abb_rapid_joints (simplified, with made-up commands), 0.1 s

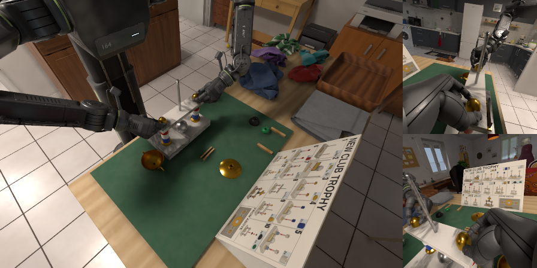R joints 106 58 -146 130 144 18 -1, 403 -94 174, -13 76 -64, 99 16 -1, 6, tips 9 29 103, 13 57 105, 5 37 53, -9 36 47, -19 35 42. L joints 103 39 -140 97 2 46 122, 404 88 172, -67 -36 -65, -47 88 0, 11, tips 15 -24 104, 14 -56 105, 5 -37 53, -8 -36 47, -18 -35 43. Torso joints 776. Base. Camera 777 -321 657, -39 47 -79, 74 67 3
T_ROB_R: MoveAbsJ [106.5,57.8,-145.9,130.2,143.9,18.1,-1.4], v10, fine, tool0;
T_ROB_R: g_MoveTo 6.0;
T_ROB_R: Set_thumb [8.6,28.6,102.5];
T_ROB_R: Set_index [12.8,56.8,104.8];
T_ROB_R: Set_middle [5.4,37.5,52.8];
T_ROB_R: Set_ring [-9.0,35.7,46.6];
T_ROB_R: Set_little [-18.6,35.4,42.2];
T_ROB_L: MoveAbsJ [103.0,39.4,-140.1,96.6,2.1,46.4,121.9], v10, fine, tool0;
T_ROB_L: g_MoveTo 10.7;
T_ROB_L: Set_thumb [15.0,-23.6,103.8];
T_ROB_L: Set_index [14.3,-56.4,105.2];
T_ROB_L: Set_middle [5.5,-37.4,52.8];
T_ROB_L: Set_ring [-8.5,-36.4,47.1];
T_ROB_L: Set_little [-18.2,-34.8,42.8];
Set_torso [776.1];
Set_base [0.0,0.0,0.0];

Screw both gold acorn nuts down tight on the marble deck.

T_ROB_R: MoveAbsJ [106.5,57.5,-146.0,130.3,144.0,18.5,-1.5], v20, fine, tool0;
T_ROB_R: g_MoveTo 6.9;
T_ROB_R: Set_thumb [8.8,28.5,102.2];
T_ROB_R: Set_index [12.8,57.8,104.7];
T_ROB_R: Set_ring [-9.1,35.9,46.3];
T_ROB_R: Set_little [-18.3,35.3,42.2];
T_ROB_L: MoveAbsJ [102.9,39.3,-140.1,96.4,1.9,46.7,122.1], v10, fine, tool0;
T_ROB_L: g_MoveTo 11.7;
T_ROB_L: Set_thumb [14.4,-23.2,103.8];
T_ROB_L: Set_index [12.9,-57.5,105.1];
T_ROB_L: Set_middle [5.5,-37.0,53.2];
T_ROB_L: Set_ring [-8.6,-35.9,46.5];
T_ROB_L: Set_little [-17.9,-34.8,42.6];
Set_base [-0.1,0.1,0.0];
